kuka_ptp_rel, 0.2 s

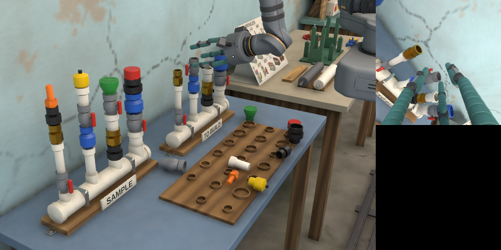R joints 46 -84 58 135 70 -97 110, 642 7 1089, 94 -9 -32, 33 28 90, 55. Torso joints 915. Base. Camera -55 1245 1504, 46 -78 -43, -86 -51 0

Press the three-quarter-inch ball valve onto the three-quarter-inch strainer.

PTP_REL {A1 4.80, A2 3.45, A3 -4.90, A4 1.75, A5 -17.80, A6 6.12, A7 -4.73}
GRIP(60.6)
